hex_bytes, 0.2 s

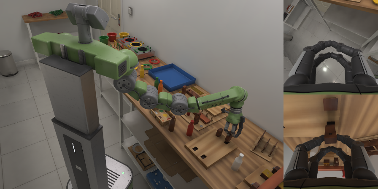R 560 845 792, 14 97 -21, 84 0 55, 22, tips 18 -19 145, 18 19 146, -18 4 145, -18 -4 145. L -423 777 1519, -1 70 71, 87 35 -34, 0, tips 18 7 140, 18 -3 143, -18 -5 141, -18 5 141. Base. Camera 961, 2 59 80, 100 -4 0

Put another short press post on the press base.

80580081E800800800F04800800800800800800800800800800800800800800800800800800FFF80089785D8007248A28007288978008D9897800800800
